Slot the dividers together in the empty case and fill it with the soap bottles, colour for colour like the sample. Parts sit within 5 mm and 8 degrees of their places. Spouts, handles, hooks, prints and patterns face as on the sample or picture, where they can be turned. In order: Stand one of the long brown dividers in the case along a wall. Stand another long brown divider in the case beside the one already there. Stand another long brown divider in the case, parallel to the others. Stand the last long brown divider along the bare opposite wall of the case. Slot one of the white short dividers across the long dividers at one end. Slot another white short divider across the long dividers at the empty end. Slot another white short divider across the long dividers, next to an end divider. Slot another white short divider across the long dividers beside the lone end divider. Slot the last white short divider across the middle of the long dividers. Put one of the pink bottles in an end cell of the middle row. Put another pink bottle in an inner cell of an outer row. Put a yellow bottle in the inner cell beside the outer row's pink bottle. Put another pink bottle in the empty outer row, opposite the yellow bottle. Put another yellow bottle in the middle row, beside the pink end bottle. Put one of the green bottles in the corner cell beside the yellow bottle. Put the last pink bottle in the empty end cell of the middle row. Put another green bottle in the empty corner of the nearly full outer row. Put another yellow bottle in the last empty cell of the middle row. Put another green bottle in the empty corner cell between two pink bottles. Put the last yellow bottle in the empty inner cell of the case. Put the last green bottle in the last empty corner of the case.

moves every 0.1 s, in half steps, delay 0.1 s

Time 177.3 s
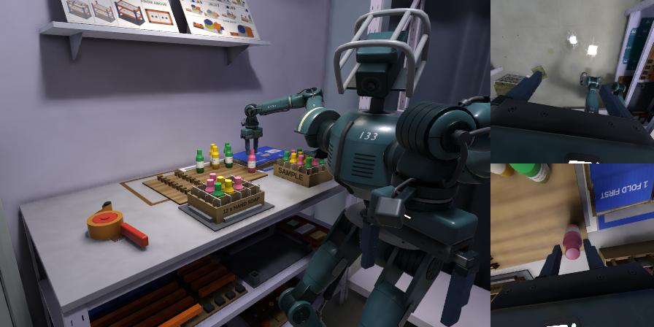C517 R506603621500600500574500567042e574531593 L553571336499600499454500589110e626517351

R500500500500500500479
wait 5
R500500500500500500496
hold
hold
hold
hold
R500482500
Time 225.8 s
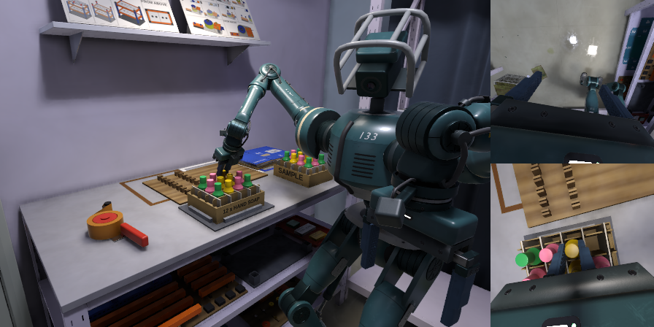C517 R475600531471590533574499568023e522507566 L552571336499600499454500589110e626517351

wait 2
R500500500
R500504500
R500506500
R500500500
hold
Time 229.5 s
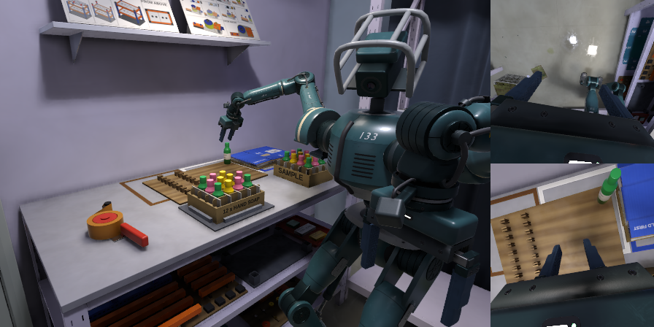C517 R473583613470590532573500568042e563514587 L553571336499600499454500589110e626517351

R498510602
R498510602
R497512604
R497514604500500500500
R496518596
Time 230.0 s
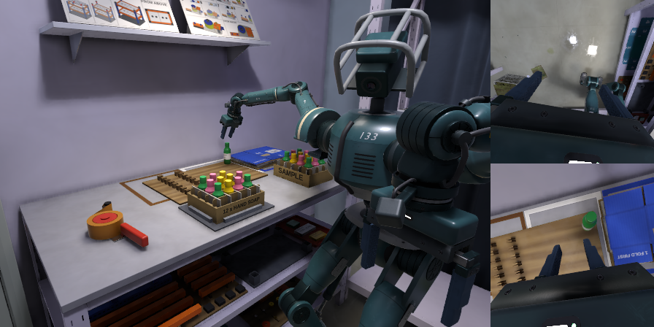C517 R472586642470590532573500568042e557524592 L553571336499600499454500589110e626517351

R496520586
R498520562
R499518538
R499510516
hold
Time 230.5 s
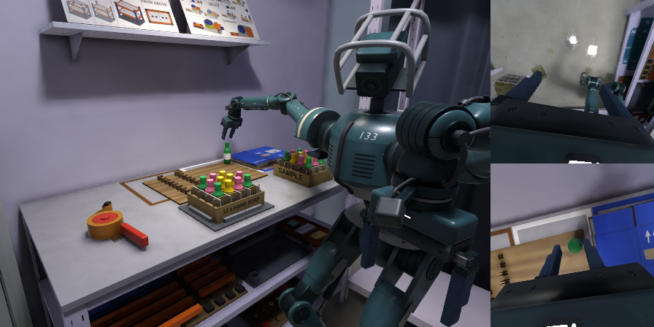C517 R472591659470590532573500568042e546536594 L552571336499600499454500589110e626517351

R498500501
hold
R500500500498500501500
hold
hold
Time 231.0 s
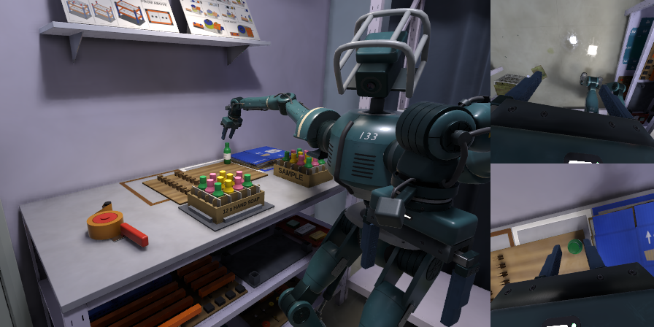C517 R472591659470590531573501568042e546536594 L552571336499600499454500589110e626517351

R500514500
R498528501501500502500
R498536501
R501536502
R500532500
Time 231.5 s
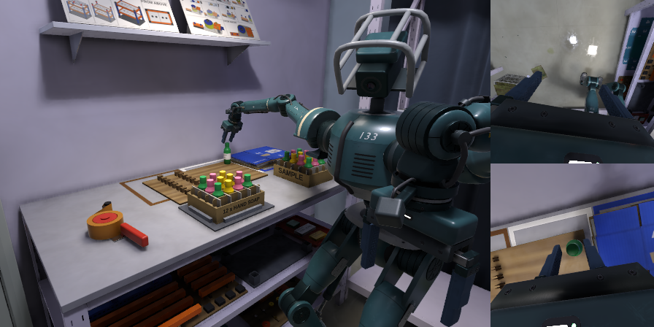C517 R472597660469590532573501568042e546538594 L553571336499600499454500589110e626517351

R500526500
R500514500
hold
hold
R500500500502500499479
hold
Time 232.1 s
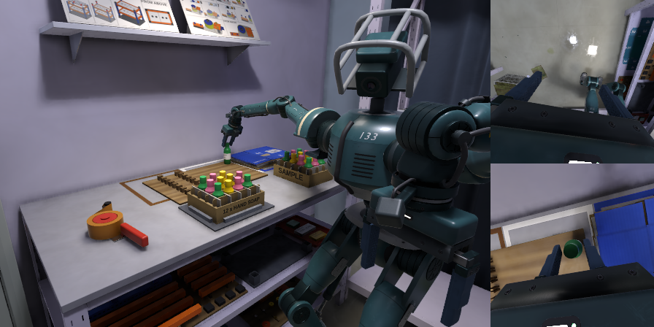C517 R472602660469590532573501568042e546540594 L553571336499600499454500589110e626517351

hold
hold
R500500500500500500495
hold
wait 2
R500482500
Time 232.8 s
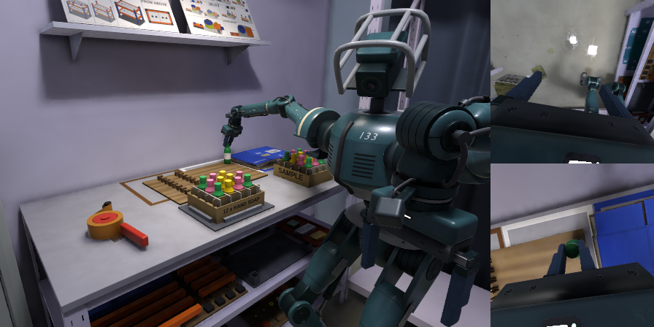C517 R472602660470590532573500568023e546539594 L553571336499600499454500589110e626517351

R502460499
R504444495
R502436483
R504438456
R508446425e555448493
